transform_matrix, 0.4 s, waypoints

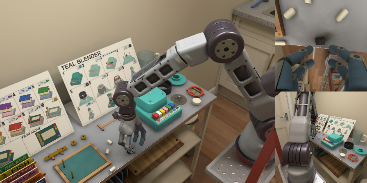R 655 394 59, -19 -3 -98, 14 -99 1, 33, tips 18 -24 146, 18 25 147, -18 24 147, -18 -25 147. Base. Camera 139 881 924, 56 -54 -63, -68 -73 2
matrix: 0.972 0.145 -0.186 0.655 0.141 -0.989 -0.034 0.394 -0.188 0.007 -0.982 0.059; gripper: 0.033; thumb: 0.018 -0.024 0.146; index: 0.018 0.025 0.147; middle: -0.018 0.024 0.147; ring: -0.018 -0.025 0.147
base: 0.000 0.000 0.000

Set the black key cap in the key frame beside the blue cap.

matrix: 0.972 0.137 -0.191 0.654 0.134 -0.991 -0.030 0.396 -0.193 0.003 -0.981 0.020; middle: -0.018 0.024 0.146; ring: -0.018 -0.025 0.146
